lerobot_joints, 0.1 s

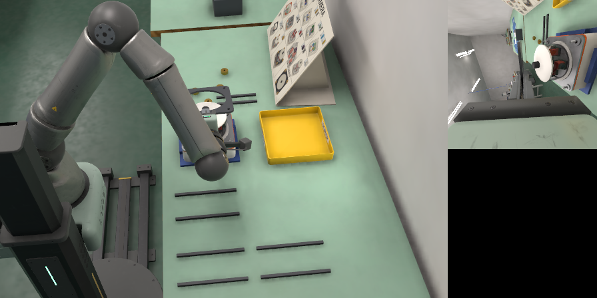R joints 79 32 -31 123 77 99 -67, 149 -402 996, 97 2 -23, -23 -1 -97, 4. Torso joints 483. Base. Camera -815 -398 1912, 67 -3 -74, -8 -100 -3
{"j1.pos": 79.0, "j2.pos": 32.5, "j3.pos": -30.6, "j4.pos": 122.9, "j5.pos": 76.6, "j6.pos": 99.1, "j7.pos": -67.0, "grip.pos": 4, "t1.pos": 482.8, "forward.pos": 0.0, "left.pos": 0.0, "turn_left.pos": 0.0}

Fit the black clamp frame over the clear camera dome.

{"j1.pos": 85.3, "j2.pos": 40.0, "j3.pos": -23.1, "j4.pos": 122.5, "j5.pos": 79.1, "j6.pos": 102.5, "j7.pos": -74.2, "grip.pos": 0, "t1.pos": 483.4, "forward.pos": 0.2, "left.pos": 0.0, "turn_left.pos": 0.0}
